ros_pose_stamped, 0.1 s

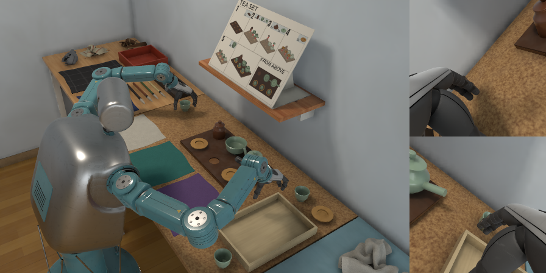R 627 -417 89, 2 10 -99, 100 -8 1, 96, tips 15 -11 123, 22 105 125, 4 105 125. L 683 280 78, -1 0 -100, -98 19 1, 87, tips 16 4 124, 21 -98 125, 4 -98 125. Base. Camera -155 -1162 1098, 45 67 -59, 84 -55 1
right_pose: {position: {x: 0.6271, y: -0.4169, z: 0.0888}, orientation: {x: -0.732, y: -0.679, z: -0.040, w: 0.031}}
right_gripper: {position: 0.0960}
right_thumb: {thumb_x: 0.0147, thumb_y: -0.0109, thumb_z: 0.1234}
right_index: {index_x: 0.0217, index_y: 0.1048, index_z: 0.1246}
right_middle: {middle_x: 0.0040, middle_y: 0.1052, middle_z: 0.1254}
left_pose: {position: {x: 0.6834, y: 0.2796, z: 0.0777}, orientation: {x: 0.638, y: -0.770, z: -0.002, w: 0.003}}
left_gripper: {position: 0.0872}
left_thumb: {thumb_x: 0.0156, thumb_y: 0.0042, thumb_z: 0.1243}
left_index: {index_x: 0.0209, index_y: -0.0977, index_z: 0.1254}
left_middle: {middle_x: 0.0042, middle_y: -0.0982, middle_z: 0.1250}
base: {forward: 0.0000, left: 0.0000, turn_left: 0.000}

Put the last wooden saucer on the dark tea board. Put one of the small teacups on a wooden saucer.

right_pose: {position: {x: 0.6430, y: -0.4460, z: 0.0878}, orientation: {x: -0.777, y: -0.626, z: -0.050, w: 0.030}}
right_thumb: {thumb_x: 0.0146, thumb_y: -0.0107, thumb_z: 0.1231}
right_index: {index_x: 0.0215, index_y: 0.1040, index_z: 0.1246}
right_middle: {middle_x: 0.0040, middle_y: 0.1047, middle_z: 0.1253}
left_pose: {position: {x: 0.7023, y: 0.3103, z: 0.0757}, orientation: {x: 0.667, y: -0.745, z: -0.002, w: 0.003}}
left_gripper: {position: 0.0858}
left_thumb: {thumb_x: 0.0146, thumb_y: 0.0039, thumb_z: 0.1243}
left_index: {index_x: 0.0209, index_y: -0.0967, index_z: 0.1254}
left_middle: {middle_x: 0.0042, middle_y: -0.0972, middle_z: 0.1250}
base: {forward: 0.0001, left: -0.0001, turn_left: 0.000}
